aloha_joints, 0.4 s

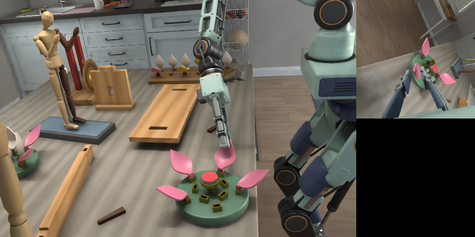R joints 17 51 44 122 -139 -21 -20, 350 341 91, -19 71 -68, 15 71 69, 30. Torso joints 375. Base. Camera 297 1102 564, 20 -87 -46, -98 -17 -10
[0.292, 0.896, 0.773, 2.128, -2.423, -0.375, -0.350, 0.22, 0.375, 0.000, 0.000, 0.000]

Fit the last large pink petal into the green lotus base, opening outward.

[0.455, 0.660, 0.860, 2.219, -2.383, -0.509, -0.271, 0.22, 0.375, 0.000, 0.000, 0.000]
